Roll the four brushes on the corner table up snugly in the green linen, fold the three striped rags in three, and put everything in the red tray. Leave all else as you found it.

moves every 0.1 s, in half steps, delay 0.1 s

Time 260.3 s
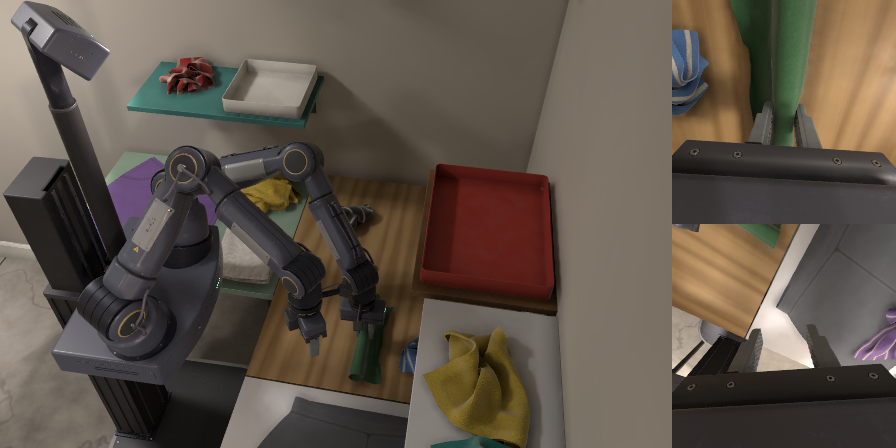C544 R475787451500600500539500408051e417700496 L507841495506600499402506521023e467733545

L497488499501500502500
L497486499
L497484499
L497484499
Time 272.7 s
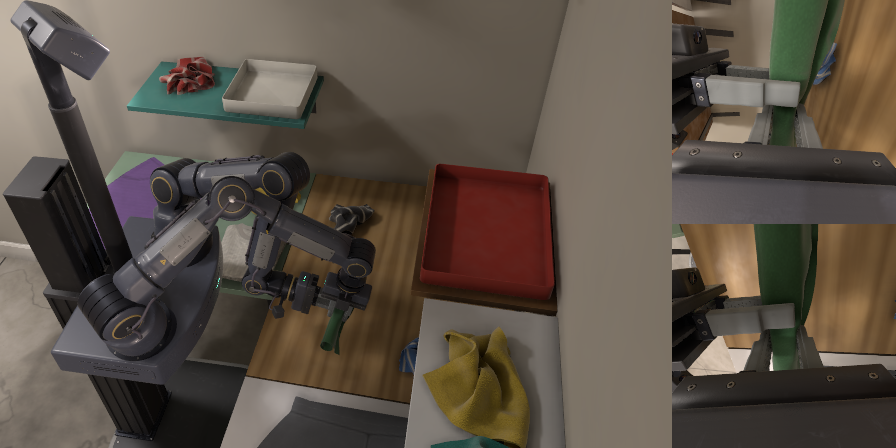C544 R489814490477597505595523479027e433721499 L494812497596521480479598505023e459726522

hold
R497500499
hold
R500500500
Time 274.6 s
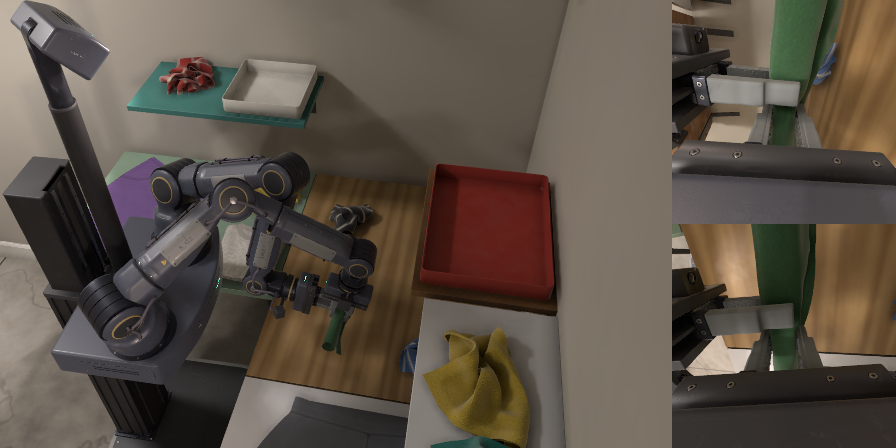C544 R489814490477597505595524480027e434722498 L495812497596521480479598504023e459726522

R499498498500500500497 L498500501500500500497
hold
L497498499
R497498499500500500497
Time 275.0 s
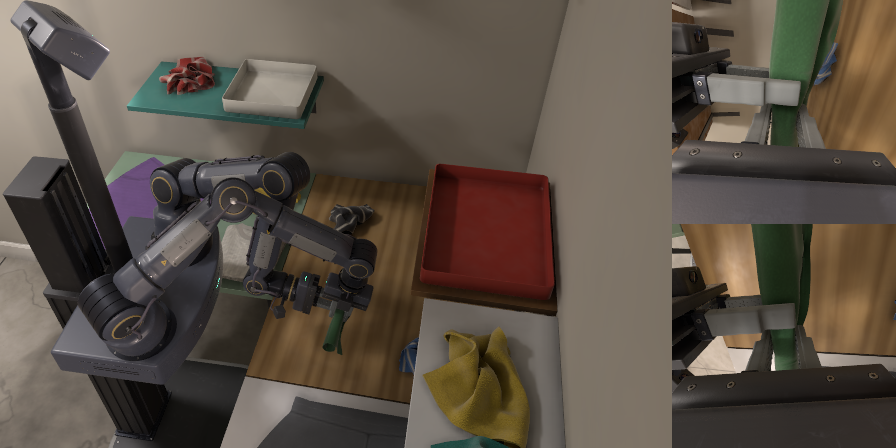C544 R489814490476597505595524480023e434722498 L495812497596521480479598504027e460726522

hold
L497500499499500498497
hold
hold
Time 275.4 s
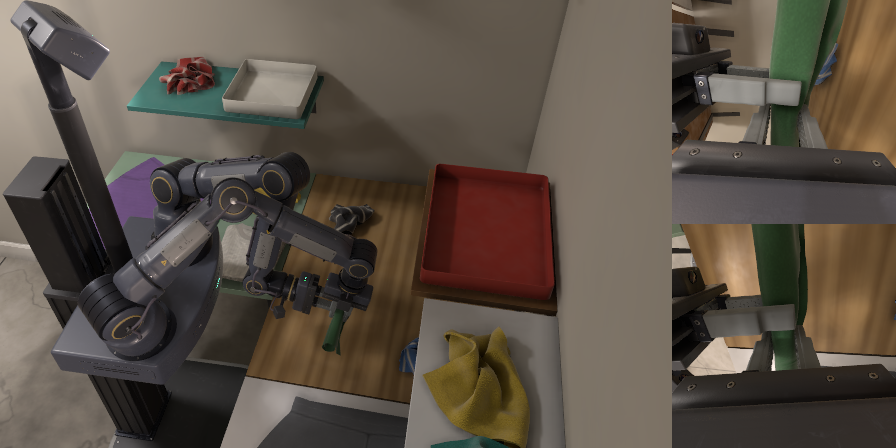C544 R489814490476597505595524480023e434722498 L495812497596521480480598504030e460726522

hold
hold
hold
hold
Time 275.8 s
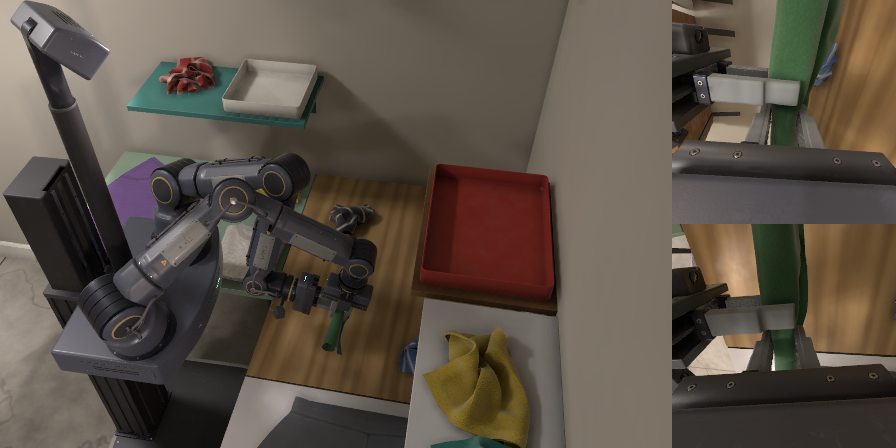C544 R489814490476597505595524480023e434722498 L495812497596520480480598504027e460726522

hold
hold
hold
hold
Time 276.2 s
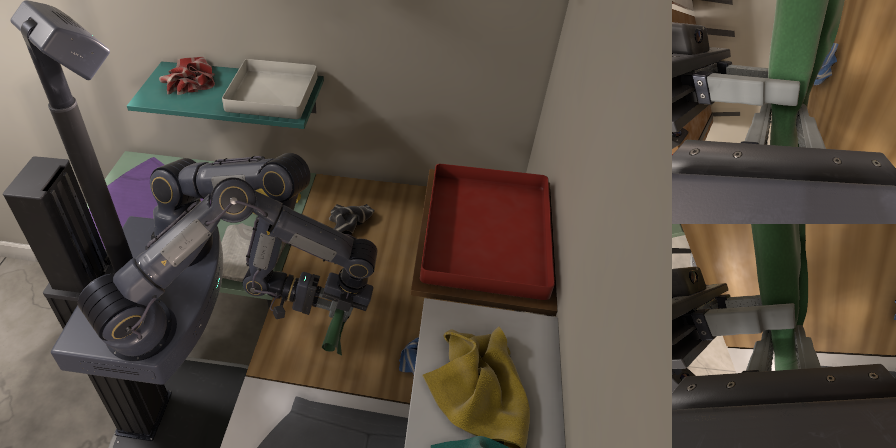C544 R489814490476597505595524480023e434722498 L495812497596520480480598504027e460726522

hold
hold
hold
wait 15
L500498500500500500504
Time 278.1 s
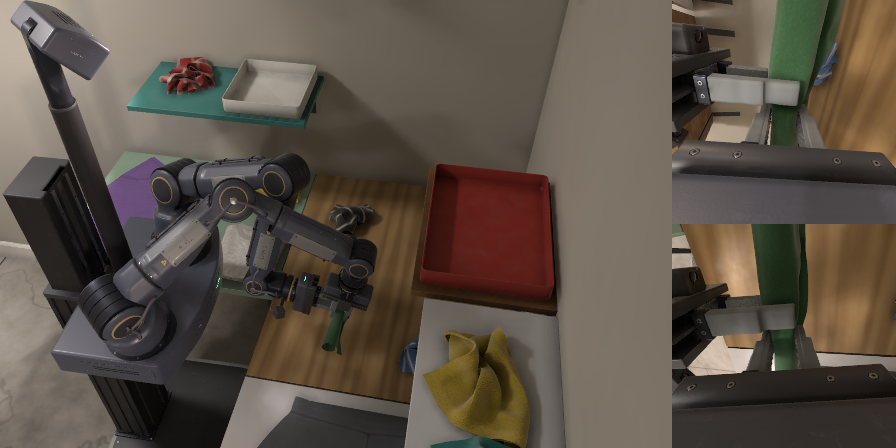C544 R489814490476597505595524480023e434722498 L495812497596520480480598504027e460726522

hold
L497498499500500500507
L497498499
L497498499502500499503
